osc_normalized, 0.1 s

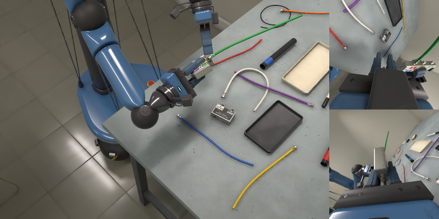R 568 -161 224, 16 98 12, 70 -3 -71, 24. L 518 -46 163, 55 -43 -72, 39 -63 67, 19. Base. Camera 876 -720 932, -35 44 -83, 79 61 -1

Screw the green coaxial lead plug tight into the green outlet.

[0.000, 0.000, 0.000, 0.000, 0.000, 0.000, 0.98, 0.015, -0.034, 0.063, -0.079, -0.093, -0.095, 0.59, 0.000, 0.000, 0.000]
